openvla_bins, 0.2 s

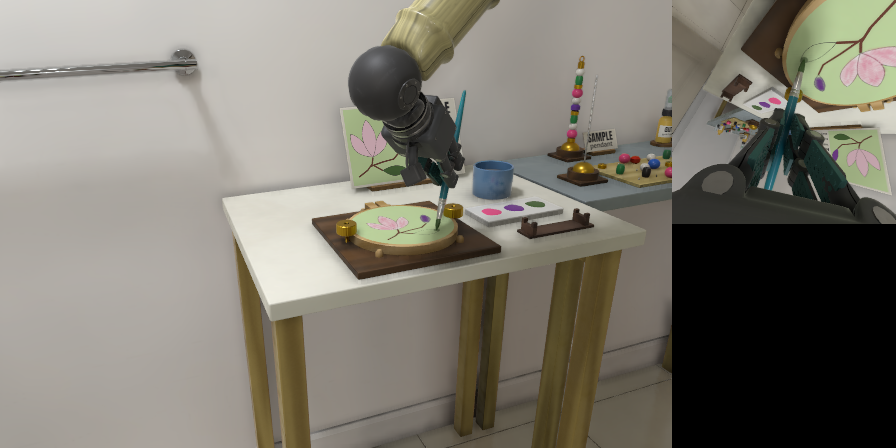R 170 -87 814, 49 35 80, -79 -21 57, 11. Base. Camera 351, -3 -93 -37

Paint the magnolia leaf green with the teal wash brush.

125 129 126 128 128 128 0 128 128 128
